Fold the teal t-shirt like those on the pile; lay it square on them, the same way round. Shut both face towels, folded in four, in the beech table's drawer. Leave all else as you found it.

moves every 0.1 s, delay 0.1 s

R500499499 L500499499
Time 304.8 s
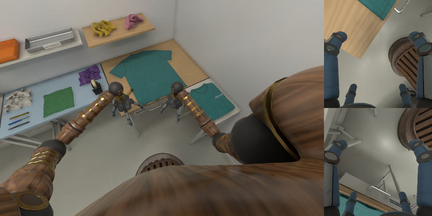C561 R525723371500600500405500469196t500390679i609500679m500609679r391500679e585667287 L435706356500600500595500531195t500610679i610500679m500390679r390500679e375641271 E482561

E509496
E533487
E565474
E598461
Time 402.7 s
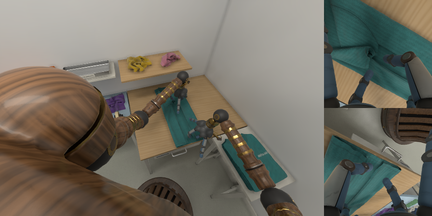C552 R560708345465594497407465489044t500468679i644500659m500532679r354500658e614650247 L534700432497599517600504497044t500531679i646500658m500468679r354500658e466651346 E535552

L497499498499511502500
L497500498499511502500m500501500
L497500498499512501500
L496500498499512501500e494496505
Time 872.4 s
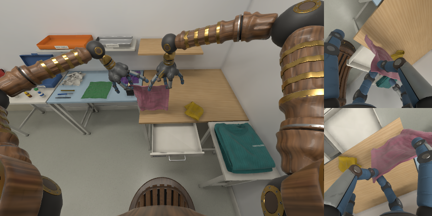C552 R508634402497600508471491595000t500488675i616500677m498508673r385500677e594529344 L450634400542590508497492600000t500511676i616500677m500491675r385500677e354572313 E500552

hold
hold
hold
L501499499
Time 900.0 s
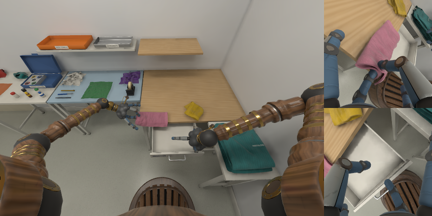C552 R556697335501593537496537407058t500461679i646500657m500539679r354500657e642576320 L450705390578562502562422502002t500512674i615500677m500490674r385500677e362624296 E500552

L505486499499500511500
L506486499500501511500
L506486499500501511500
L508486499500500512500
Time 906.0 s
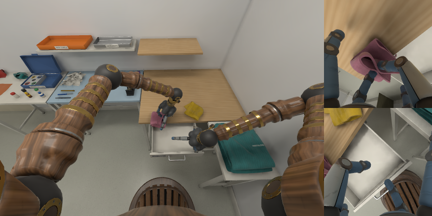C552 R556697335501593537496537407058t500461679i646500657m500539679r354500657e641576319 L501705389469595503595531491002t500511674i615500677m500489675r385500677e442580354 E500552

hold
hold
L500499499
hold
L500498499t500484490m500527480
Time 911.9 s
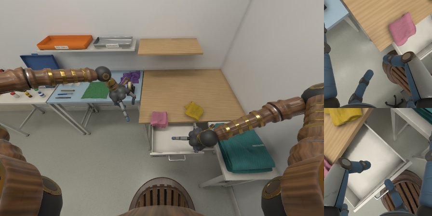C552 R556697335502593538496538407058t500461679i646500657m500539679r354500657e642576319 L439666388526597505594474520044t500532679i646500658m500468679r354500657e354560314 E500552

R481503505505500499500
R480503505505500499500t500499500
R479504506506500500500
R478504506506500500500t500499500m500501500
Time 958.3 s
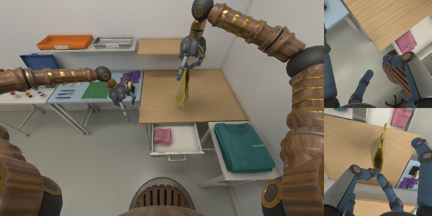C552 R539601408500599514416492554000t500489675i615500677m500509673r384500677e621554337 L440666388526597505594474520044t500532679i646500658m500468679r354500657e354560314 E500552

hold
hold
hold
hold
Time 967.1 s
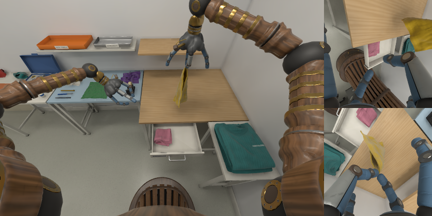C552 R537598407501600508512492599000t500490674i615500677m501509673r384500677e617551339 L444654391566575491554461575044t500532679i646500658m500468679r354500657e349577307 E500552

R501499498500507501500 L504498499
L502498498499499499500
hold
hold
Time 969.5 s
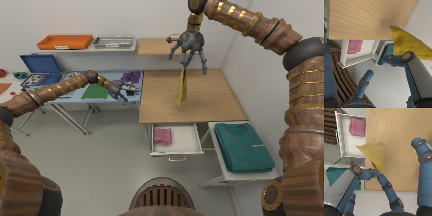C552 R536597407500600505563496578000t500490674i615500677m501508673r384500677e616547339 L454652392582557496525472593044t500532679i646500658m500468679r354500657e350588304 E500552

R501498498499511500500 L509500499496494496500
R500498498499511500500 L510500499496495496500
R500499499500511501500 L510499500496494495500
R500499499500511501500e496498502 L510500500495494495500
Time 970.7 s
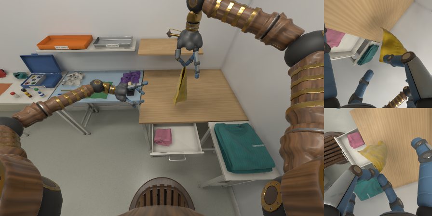C552 R535597407501600502593499538000t500490674i615500677m501508673r384500677e614544339 L466652394591540507497488599044t500532679i646500658m500468679r354500657e351600300 E500552

R500498499500509500500 L510500500497496497500
R500498499500508501500 L510500500497496497500
R501499498500508501500 L510500499497496497500
R501499498500508500500 L509500499497496497500
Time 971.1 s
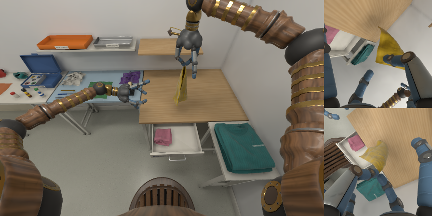C552 R534596407500600501597499525000t500490674i615500677m501508673r384500677e613543340 L470652394593536511490494599044t500532679i646500658m500468679r354500657e352603299 E500552

R501499498499508500500 L509500499497496497500
R500499499499507500500 L509500499497496497500
R500499499500505500500 L507500500498497497500
R501499499500503500500
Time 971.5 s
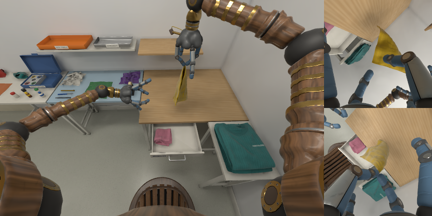C552 R534596407500600500599500514000t500490674i615500677m501508673r384500677e613543340 L474653395593532515484499599044t500532679i646500658m500468679r354500657e353606298 E500552

hold
hold
R501499498
hold
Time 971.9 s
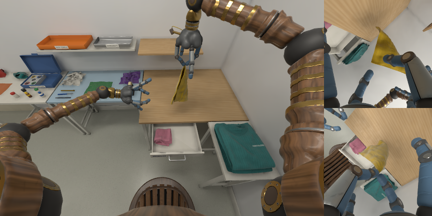C552 R534596407500600500599500511000t500490674i615500677m501508673r384500677e613543340 L475653395594531516483500599044t500532679i646500658m500468679r354500657e353607298 E500552

hold
R501499498
hold
hold
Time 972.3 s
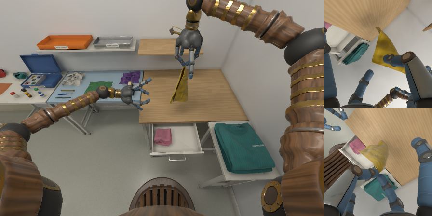C552 R534596407501600500599500511000t500490674i615500677m501508673r384500677e613543340 L475653395594531516483500599044t500532679i646500658m500468679r354500657e353607298 E500552

hold
hold
hold
hold
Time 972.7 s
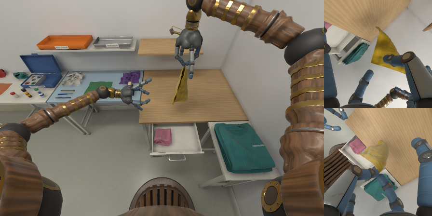C552 R534596407501600500599500511000t500490674i615500677m501508673r384500677e613543340 L475653395594531516483500599044t500532679i646500658m500468679r354500657e353607298 E500552

hold
hold
hold
hold
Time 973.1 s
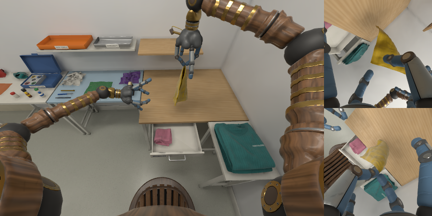C552 R534596407501600500599500511000t500490674i615500677m501508673r384500677e613543340 L475653395594531516483500599044t500532679i646500658m500468679r354500657e353607298 E500552

hold
hold
L505499493500498501500
L508499486500496501500
L510498483500494501500
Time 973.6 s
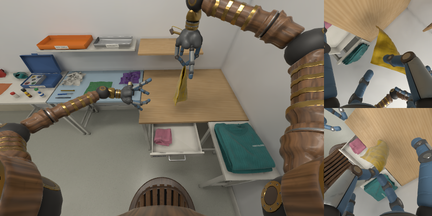C552 R534596407501600500599500511000t500490674i615500677m501508673r384500677e613543340 L475653394593531517482500598044t500532679i646500658m500468679r354500657e352607297 E500552

L510498484500494502500
L511499483499494502500
R501499499 L512500483499494502500
L513499483500493502500
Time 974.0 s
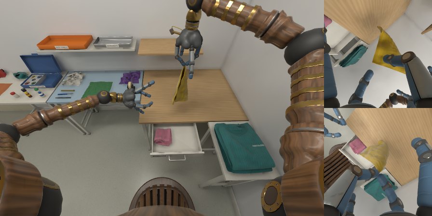C552 R534596407501600500599500511000t500490674i615500677m501508673r384500677e613543340 L480653388591534525473501596044t500532679i646500658m500468679r354500657e348602295 E500552

L514499483500493502500
L514499483499493501500
L515499483499492501500
L516499484499492502500
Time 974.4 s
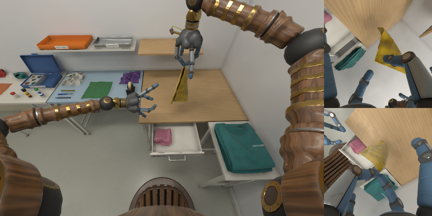C552 R534596407501600500599500511000t500490674i615500677m501508673r384500677e613543340 L485653381587536534463501593044t500532679i646500658m500468679r354500657e346592297 E500552

L516499485499492502500
L517499486500492502500
L518499488500492502500
L518499490500491502500
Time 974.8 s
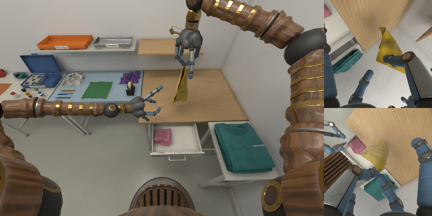C552 R534596407501600500599499511000t500490674i615500677m501508673r384500677e613543340 L491653375581538545452501587044t500532679i646500658m500468679r354500657e350575309 E500552

L518499491500491502500
L519500492500491501500
L520501493501490500500
L521502493501489499500e528514525
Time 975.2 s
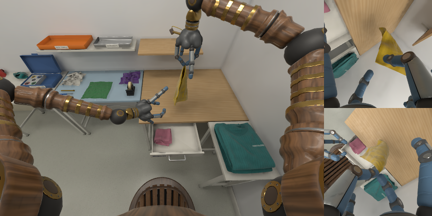C552 R534596407501600500599500511000t500490674i615500677m501508673r384500677e613543340 L499653372573540555440500580044t500532679i646500658m500468679r354500657e361568322 E500552

L522503493501490499500m500501500e528521522
L523503494502490499500e529527520
L522503495502490499500
L521503495501490499500
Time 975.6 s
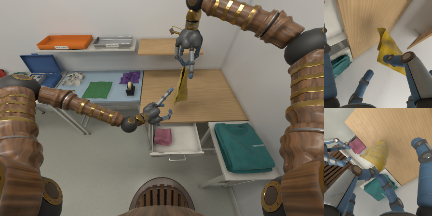C552 R534596407501600500599500511000t500490674i615500677m501508673r384500677e613543340 L508654370565538566429500570043t500532679i646500658m500469679r354500657e372576331 E500552

L520503495501490499500
L518502496502490499500
L515501497502490499500t500499500
L513500499501493499500
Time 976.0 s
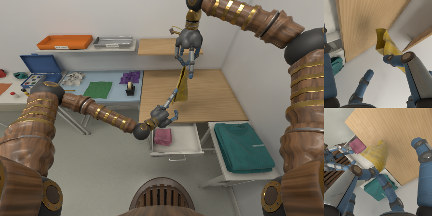C552 R534596407500600500599500511000t500490674i615500677m501508673r384500677e612543340 L516656369555536576419500559043t500532679i646500658m500469679r354500657e384590336 E500552

L511500502501496499500
L508500506e512502505
L506499510500499500500
L506499513
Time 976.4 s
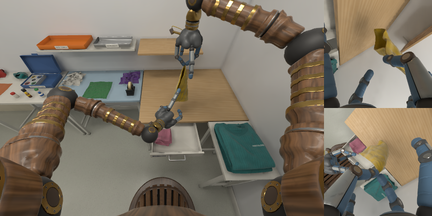C552 R534596407500600500599500511000t500490674i615500677m501508673r384500677e612543340 L521656370549534580415500553042t500531679i646500658m500469679r354500657e392596339 E500552

L505499516t500499500m500501500
L504499518
L503499518
L502499517
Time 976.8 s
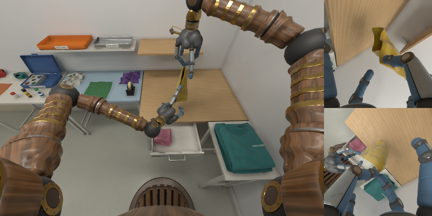C552 R534596407500600500599500511000t500490674i615500677m501508673r384500677e612543340 L523656378549535580415500552041t500530679i646500658m500470679r354500657e394595340 E500552

L502499515e502493503
L501499509e502494503
hold
hold
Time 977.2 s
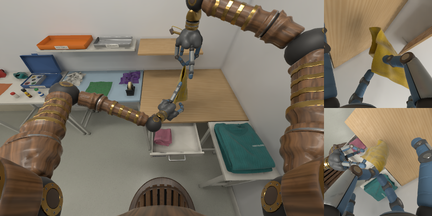C552 R534596407500600500599500511000t500490674i615500677m501508673r384500677e612543340 L524656384549535580415500552040t500530679i646500658m500470679r354500657e394593341 E500552

hold
hold
hold
L499499499
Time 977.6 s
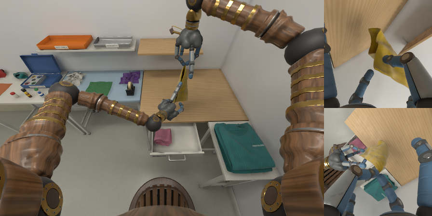C552 R534596407500600500599500511000t500490674i615500677m501508673r384500677e612543340 L524656384549535580415500552040t500530679i646500658m500470679r354500657e394592341 E500552

hold
hold
hold
hold
hold
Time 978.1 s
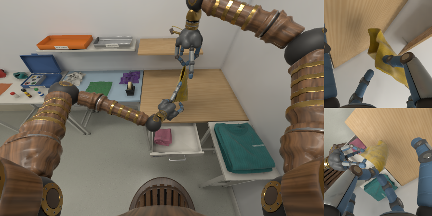C552 R534596407500600500599500511000t500490674i615500677m501508673r384500677e612543340 L524656384549535580415500552040t500530679i646500658m500470679r354500657e394592341 E500552

hold
hold
hold
Lt500498500m500502500
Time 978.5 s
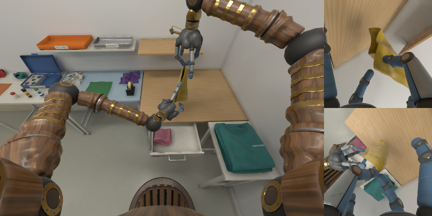C552 R534596407500600500599500511000t500490674i615500677m501508673r384500677e612543340 L524656384549535580415500552040t500530679i646500658m500470679r354500657e394592341 E500552

Lt500497499i499500501m500504498r501500501
Lt500499500i500501500m500501500r501500500
Lt500498499i499500500m500503499
Lt500493497i497500503m500510496r502500502
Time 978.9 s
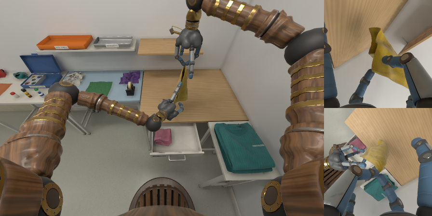C552 R534596407500600500599500511000t500490674i615500677m501508673r384500677e612543340 L524656384549535580415500552036t500528679i646500658m500472678r356500659e394592341 E500552

Lt500498500i501500499m500502500r497500497
Lt500496498i499500501m500506497r497500497
Lt500503502i501500499m500496503r496500496
Lt500499500i501500499m500501500r497500497
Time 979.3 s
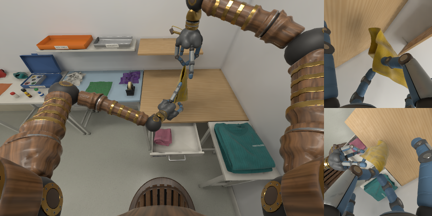C552 R534596407500600500599500511000t500490674i615500677m501508673r384500677e612543340 L524656384549535580415500552026t500523677i643500661m500478676r359500662e394592341 E500552

Lt500503502i504500496m500496503r495500495
Lt500499499i503500497m500502499r495500496
Lt500492496i500500499m500512494r498500498
Lt500499500i504500497m500501500r495500496
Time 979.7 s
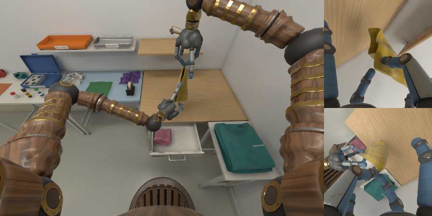C552 R534596407500600500599500511000t500490674i615500677m501508673r384500677e612543340 L524656384549535580415500552029t500524678i642500661m500476678r358500662e394592341 E500552

Lt500496498i502500498m500507497r498500498
Lt500493497i500499500m500510495r501500501
Lt500503502i505500496m500496502r496500496
Lt500501501i504500496m500500501r497500497
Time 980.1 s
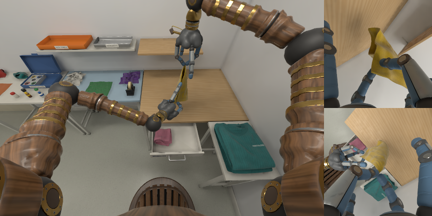C552 R534596407500600500599500511000t500490674i615500677m501508673r384500677e612543340 L524656384549535580415500552010t500517674i639500663m500487673r360500663e394592341 E500552

Lt500505504i507500494m500492506r495500495
Lt500498500i504500497m500501500r496500497
Lt500502502i505500496m500496503r495500495
Lt500499499i502500498m500502499
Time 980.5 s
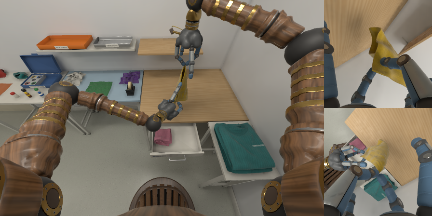C552 R534596407500600500599500511000t500490674i615500677m501508673r384500677e612543340 L524656384549535580415500552019t500520678i644500659m500482677r358500661e394592341 E500552

Lt500493497i498500501m500510495r501500500
Lt500497501i501500499m500501501r498500498
Lt500496498i501500499m500506497r501500501
Lt500504503i505500495m500494504r498500498
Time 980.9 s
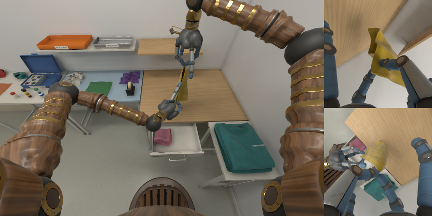C552 R534596407500600500599500511000t500490674i615500677m501508673r384500677e612543340 L524656384549535580415500552012t500517677i641500662m500485676r356500659e394592341 E500552

Lt500501501i505500496m500497502
Lt500502502i504500496r498500499
Lm500499500
Lt500494497i501500499m500509496r503500503
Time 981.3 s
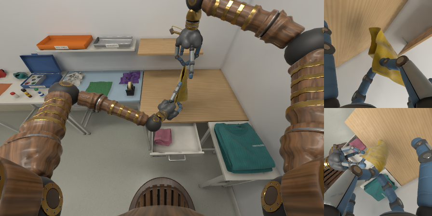C552 R534596407500600500599500511000t500490674i615500677m501508673r384500677e612543340 L524656384549535580415500552017t500519679i643500661m500482678r353500657e394592341 E500552

Lt500499500i504500497m499500500r501500501
Lt500494497i503500498m500508496r502500502
Lt500490494i499500501m500514491r503500502
Lt500488493i492500506m500518489r508500506
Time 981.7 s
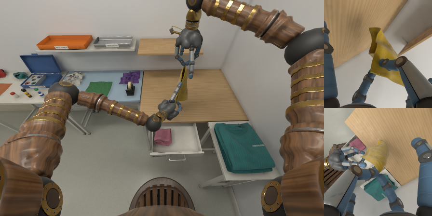C552 R534596407500600500599500511000t500490674i615500677m501508673r384500677e612543340 L524656384549535580415500552010t500516678i644500660m500486677r356500660e394592341 E500552

Li490500508m500513492r508500507
Lt500491494i491500507m500514491r508500506
Lt500483489i492500506m500524482r508500506
Lt500481487m500527479r508500505
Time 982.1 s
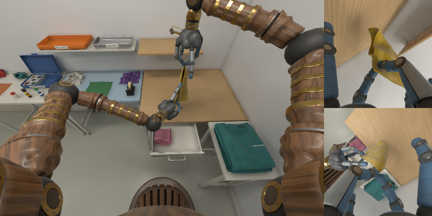C552 R534596407500600500599500511000t500490674i615500677m501508673r384500677e612543340 L524656384549535580415500552000t500511675i634500667m500491674r366500667e394592341 E500552

Li497500502r508500505
Li499500501m500527479r506500504
Lr507500504
hold
